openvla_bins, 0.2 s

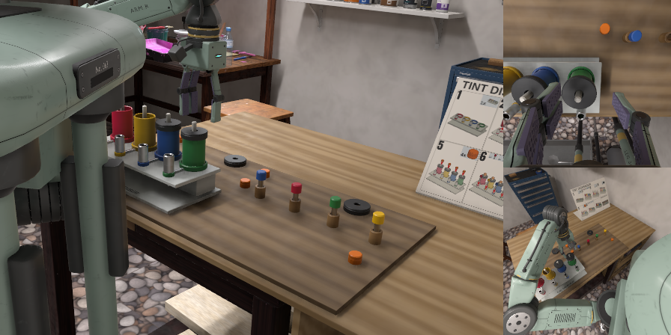R -104 -120 1107, -5 93 36, 77 27 -58, 67. Base. Camera 498, 6 -93 -36

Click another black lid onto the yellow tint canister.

161 128 123 128 128 128 165 128 128 128
